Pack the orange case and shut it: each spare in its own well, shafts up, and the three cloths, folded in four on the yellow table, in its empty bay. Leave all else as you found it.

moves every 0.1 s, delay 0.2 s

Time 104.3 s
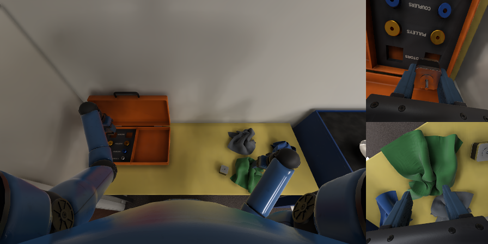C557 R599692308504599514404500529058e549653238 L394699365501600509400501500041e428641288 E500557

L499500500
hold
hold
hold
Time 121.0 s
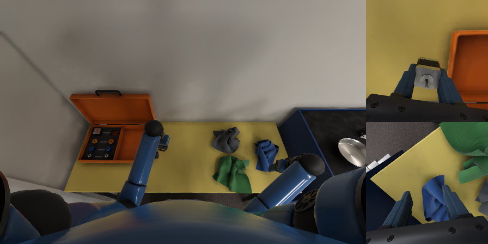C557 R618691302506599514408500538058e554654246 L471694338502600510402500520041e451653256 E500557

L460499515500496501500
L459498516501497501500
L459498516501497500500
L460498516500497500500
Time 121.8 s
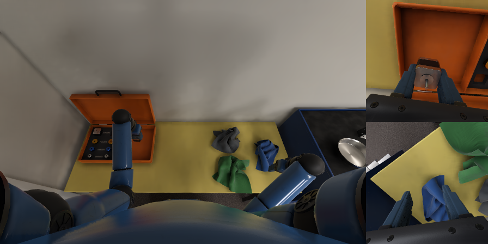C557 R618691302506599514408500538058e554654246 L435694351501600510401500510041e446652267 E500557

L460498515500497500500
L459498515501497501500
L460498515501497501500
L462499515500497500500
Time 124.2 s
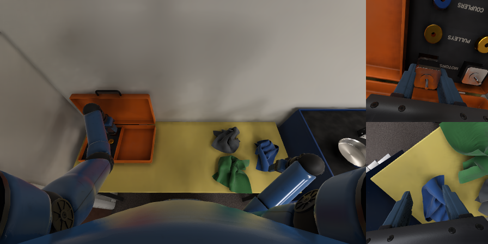C557 R618691302506599514408500538058e554654246 L391708370500600510400500500041e426638294 E500557

L500503500
hold
hold
hold
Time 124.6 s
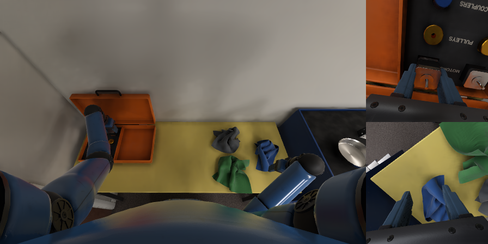C557 R618691302506599514408500538058e554654246 L391711370500600510400500500041e426637294 E500557

hold
L501499499
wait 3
L500500500
L500502500
L500502499
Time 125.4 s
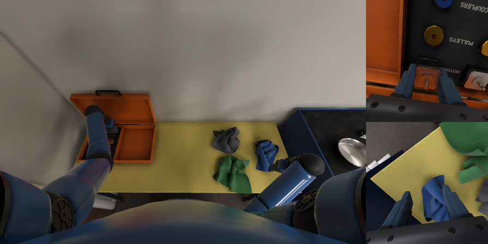C557 R618691302506599514408500538058e554654246 L391711370500600510400500500041e426638294 E500557

L500502499
hold
L500499500
hold
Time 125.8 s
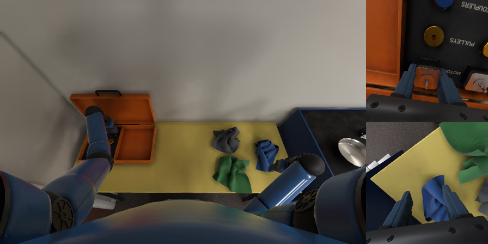C557 R618691302506599514408500538058e554654246 L391713370500600510400500500041e426637294 E500557

hold
L500501500
L500503500
L500503500
L500502500
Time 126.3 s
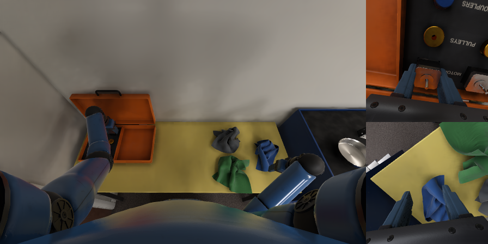C557 R618691302506599514408500538058e554654246 L391714370500600510400500500041e425637295 E500557

L500503499
L500503499
L500501500
hold
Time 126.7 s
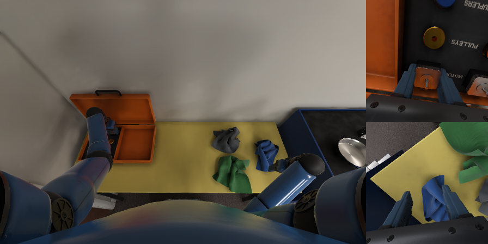C557 R618691302506599514408500538058e554654246 L391716370500600510400500500041e425637295 E500557

hold
L500500500500500500510
L500499500500500501509
hold
hold
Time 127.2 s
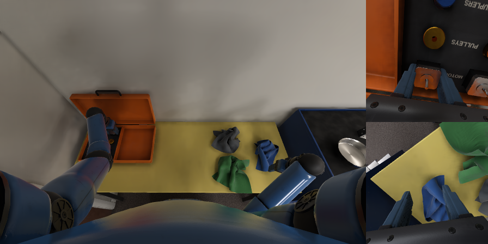C557 R618691302506599514408500538058e554654246 L391716370500600510400500500041e425637295 E500557

hold
hold
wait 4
L500492499
L500484499
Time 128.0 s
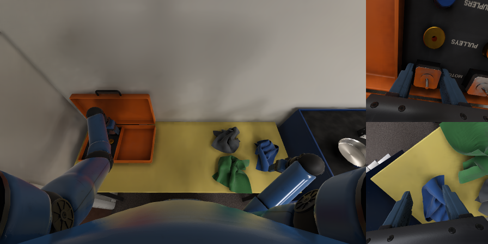C557 R618691302506599514408500538058e554654246 L391715370499600510400499500050e425637295 E500557

L500476499
L501470498
L504467497500501499500
L508470495500503499500
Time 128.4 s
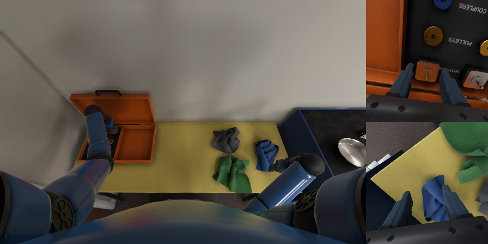C557 R618691302506599514408500538058e554654246 L391709370499600510400499500050e426638293 E500557

R498500502500497500500 L515479491499508500500
R495500505500494500500 L523488488499513501500
R492500507499492500500 L528495486499515500500
R491501509499490500497 L529497485499515500497
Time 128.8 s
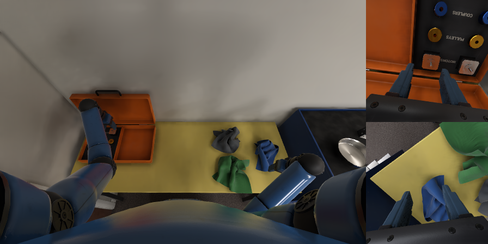C557 R617691303506599514407500537058e554654246 L394696367500600510400500506050e429641290 E500557

R489501511499487500500 L529498485499515500500
R487501512499486501500 L529498485498515500500
R487501512499486501500 L529498485499515500500
R487501513499485500497 L529498485499515500500
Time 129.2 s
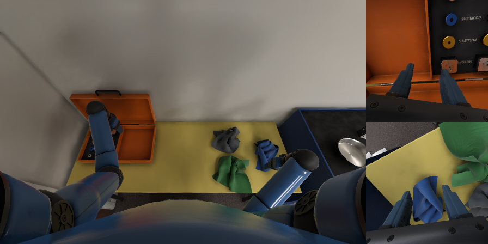C557 R613691307504599513402501521058e554654246 L407694361502600509404499529050e435646282 E500557

R487501513499485500500 L529498484499514500500
R487501512499486501500 L529497485499514500500
R487500511499486501500 L529498485499515500500
R487500510499485500497 L528498485499515500497
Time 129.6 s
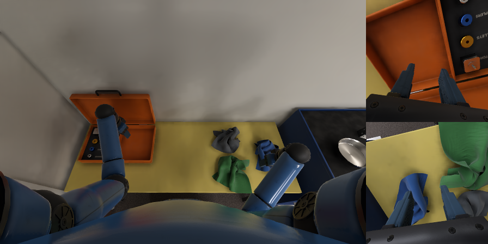C557 R607692312501599512400501499052e556654248 L420693354503600507413499550047e441649275 E500557

R486502507499485499500 L529498486499515500500
R486502503499485499500 L530499487499515500500
R485502500499486500500 L531500489499514500500
R485502499499486500500 L533501491500514500500
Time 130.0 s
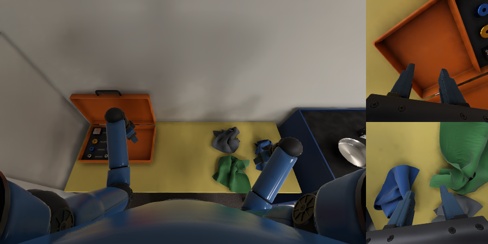C557 R601692317498600510403501476049e557654248 L433692348503600505427499569047e445651268 E500557

R485502499500485499500 L533502492500515501500
R485502499500485499497 L533503493500515501500
R485502499499485500500 L533503493500515500500
R485502499499486500496 L533502493499515500500
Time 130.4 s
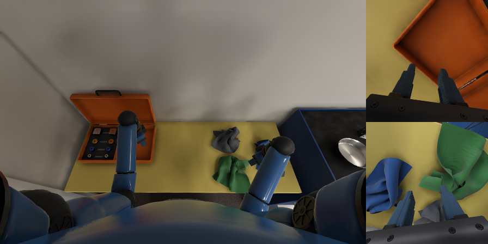C557 R595693317498600508411501455049e555654246 L447693344503600503444499583044e448652264 E500557

R485502499499486499500 L533502493499515500500
R485502499499485499500 L533502493500515500500
R485502499500485499500 L533503492500515500500
R486502499500486499500 L533502493500514500497
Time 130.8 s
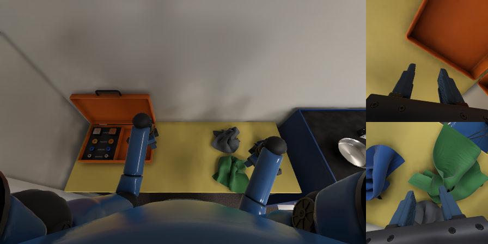C557 R588694316497600506423502436045e554653244 L462694341502600502465499594044e451653262 E500557

R486502499499486500500 L533502493500514500497
R485502499499485500500 L533502493500515500500
R485503499499485499497 L533502493500515500500
R485503500499486499500 L533502493500515500500
